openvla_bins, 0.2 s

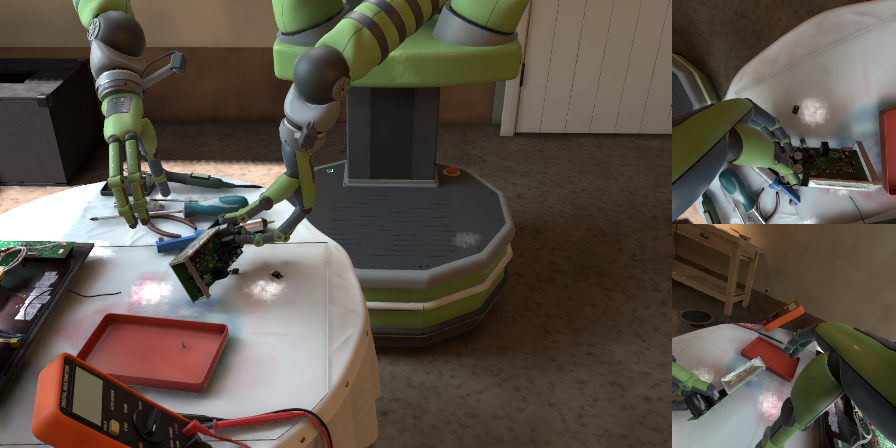R -257 -31 983, 22 93 28, -2 29 -96, 118, tips 15 -28 141, 23 110 144, 6 110 144. L -141 2 1028, -82 55 18, -55 -64 -54, 27, tips 16 -19 147, 24 -58 145, 7 -65 143. Camera 604, -2 -85 -52

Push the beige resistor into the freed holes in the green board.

128 128 128 128 128 128 255 128 128 128 128 128 128 128 128 128 132 130 128 136 116 141 26 128 128 128 128 128 128 128 128 128
